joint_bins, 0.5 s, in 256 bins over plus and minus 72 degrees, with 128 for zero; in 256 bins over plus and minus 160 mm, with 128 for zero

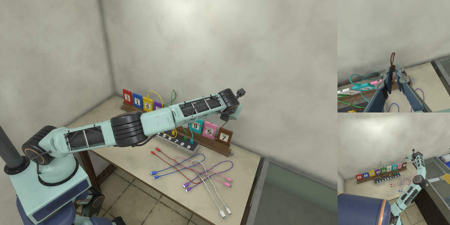R joints 63 62 63 55 -26 49 -38, 727 -348 271, 67 17 -72, 21 -98 -3, 11. Torso joints 347. Base. Camera -19 -635 865, 57 53 -62, 70 -72 3

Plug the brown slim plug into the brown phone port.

130 134 125 136 126 115 124 0 128 128 128 128
